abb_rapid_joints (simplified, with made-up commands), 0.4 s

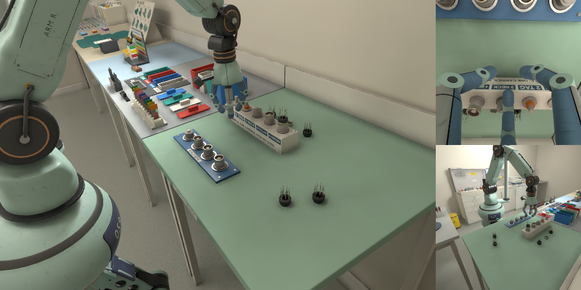R joints -26 24 103 -4 45 -49, 426 215 106, 0 1 -100, 20 98 1, 37, tips 0 -26 146, 23 13 147, -23 13 146. Torso joints 277. Base. Camera 259 -559 497, 13 83 -54, 97 -22 -11
MoveAbsJ [-26.1,24.4,103.3,-4.4,45.3,-49.4], v10, fine, tool0;
g_MoveTo 36.6;
Set_thumb [0.0,-26.5,146.4];
Set_index [22.6,13.1,146.9];
Set_middle [-22.9,12.9,146.1];
Set_torso [277.4];
Set_base [0.0,0.0,0.0];

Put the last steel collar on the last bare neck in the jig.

MoveAbsJ [-22.7,34.7,81.6,-3.4,56.4,-55.4], v300, fine, tool0;
g_MoveTo 37.1;
Set_thumb [0.0,-26.7,146.4];
Set_index [22.6,13.2,147.1];
Set_middle [-22.2,12.4,146.1];
